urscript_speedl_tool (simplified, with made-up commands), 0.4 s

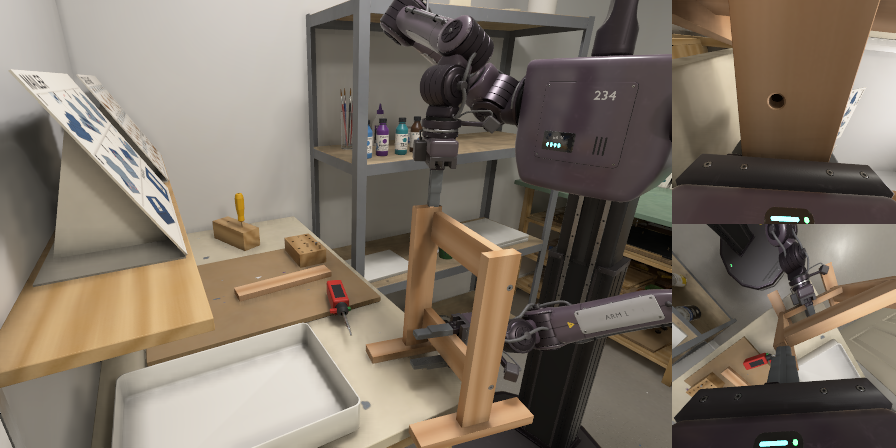R 188 222 706, -1 100 0, -8 0 -100, 0. L 158 494 604, -98 -2 -22, 2 -100 1, 59. Base. Camera 574, 0 36 93, 100 1 0

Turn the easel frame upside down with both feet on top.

right: speedl(in_tool([-0.005, -0.003, -0.061, 0.01, 0.00, 0.02]), a=5)
right: rq_move(209)
left: speedl(in_tool([0.001, -0.002, 0.002, 0.00, 0.00, 0.00]), a=5)
left: rq_move(141)
set_base([0.000, 0.000, 0.000])
